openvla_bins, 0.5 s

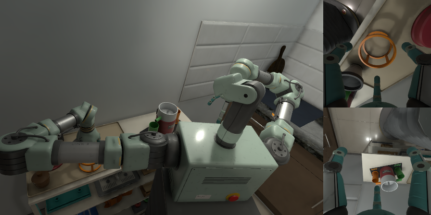R 301 24 929, -17 78 60, -98 -8 -18, 142, tips 0 -82 147, 71 41 147, -71 41 147. L -343 207 881, -17 78 60, -97 -1 -26, 124, tips 0 70 147, 61 -35 147, -61 -35 147. Base. Camera 1672, 17 -78 -60

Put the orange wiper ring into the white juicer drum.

128 128 128 128 128 128 255 128 128 128 128 128 128 128 128 128 125 141 138 128 128 128 193 128 125 128 122 132 128 133 130 128 128 128 128
